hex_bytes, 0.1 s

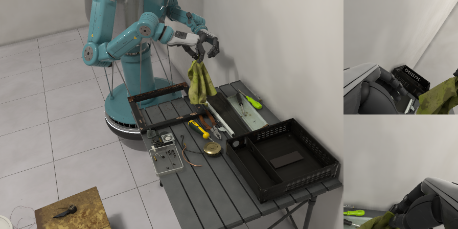R 35 628 1108, 35 93 10, 90 -31 -29, 0, tips 17 40 126, 22 53 126, 4 48 125. L 65 714 1300, -38 30 -88, -92 0 40, 34, tips 15 -22 124, 21 -72 126, 4 -71 125. Camera 906, -6 62 78, 100 10 0

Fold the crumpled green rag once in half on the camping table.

81980B7F67F880384FFF08008008008008008008008008007E976C84B8308B4800914800800800800800800800800800
